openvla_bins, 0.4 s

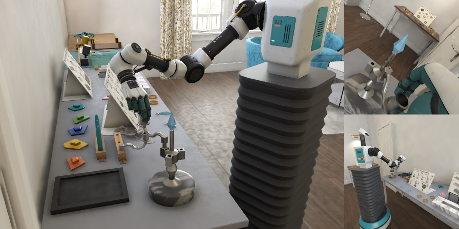R -103 8 1089, 16 96 24, 42 16 -89, 22, tips 15 30 124, 23 66 125, 6 67 125, -10 43 56, -22 42 51. Base. Camera 697, 0 -92 -40

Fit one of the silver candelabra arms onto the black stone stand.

128 140 134 126 128 127 18 128 128 128 128 128 128 128 128 128 128 128 128 128 128 128 128 128 128
